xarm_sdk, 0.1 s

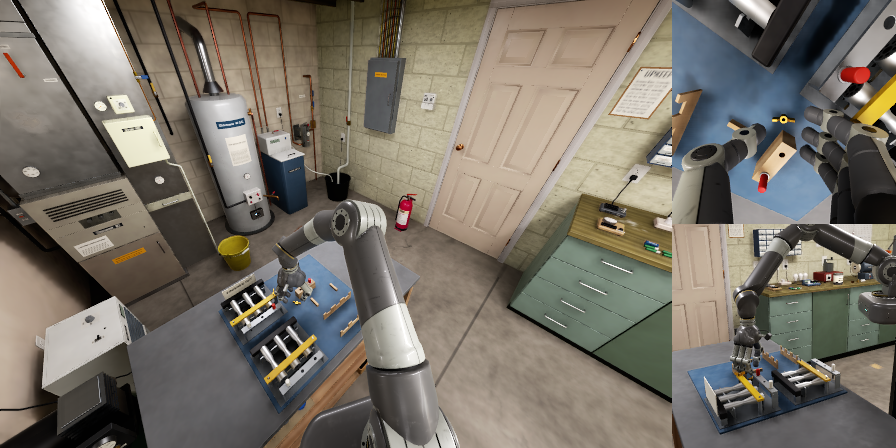R 641 155 75, 0 0 -100, 48 88 0, 48, tips 0 -37 176, 30 34 178, 0 34 178, -30 35 178. Base. Camera 24 134 924, 77 -20 -61, -26 -97 0
arm.set_servo_cartesian([641.4, 155.3, 75.2, -179.9, 0.1, 151.1])
arm.set_gripper_position(266)
arm.move_thumb(0.0, -36.5, 175.7)
arm.move_index(30.3, 34.5, 177.9)
arm.move_middle(0.0, 34.5, 177.8)
arm.move_ring(-30.3, 34.8, 177.8)
base.move(0.0, 0.0, 0.0)

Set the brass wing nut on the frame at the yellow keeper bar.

arm.set_servo_cartesian([641.2, 155.3, 53.8, -179.9, 0.2, 151.1])
arm.set_gripper_position(271)
arm.move_thumb(0.0, -37.0, 175.8)
arm.move_index(30.3, 34.9, 178.0)
arm.move_middle(0.0, 34.9, 177.9)
arm.move_ring(-30.3, 34.6, 177.9)
base.move(-0.1, 0.0, 0.0)
